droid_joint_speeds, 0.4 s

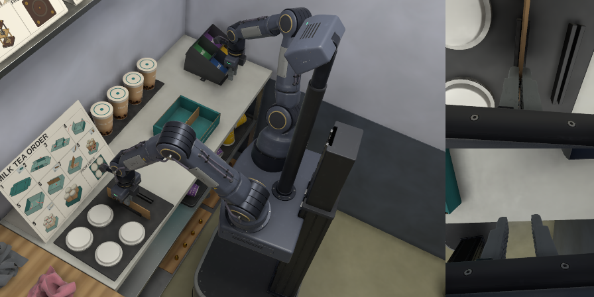R joints 13 10 -22 108 -17 52 -21, 340 -435 167, -1 -1 -100, -6 -100 1, 27. L joints -6 41 -14 99 -17 40 -1, 480 240 55, 0 0 -100, -16 -99 0, 2. Torso joints 523. Base. Camera -65 1069 1564, 16 -61 -77, -93 -36 9

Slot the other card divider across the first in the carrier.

[0.13, -0.01, 0.12, -0.01, 0.69, 0.18, -0.32, 0.75, 0.05, -0.36, 0.21, -0.09, 0.25, 0.51, -0.22, 1.00, 0.000, 0.000, 0.000, 0.000]
